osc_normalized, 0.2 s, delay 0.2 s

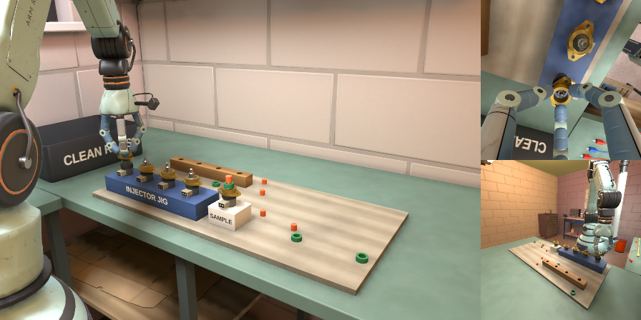R 285 341 116, 0 0 -100, -99 -13 0, 25, tips 0 -20 146, 18 11 147, -18 10 146. Base. Camera -40 -561 398, 57 76 -33, 79 -61 -2

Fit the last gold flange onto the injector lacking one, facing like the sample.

[0.001, 0.001, -0.030, 0.000, 0.000, 0.000, 0.86, 0.000, 0.000, 0.000, 0.000, 0.000, 0.000, 0.000, 0.000, 0.000, 0.000, 0.000, 0.000]
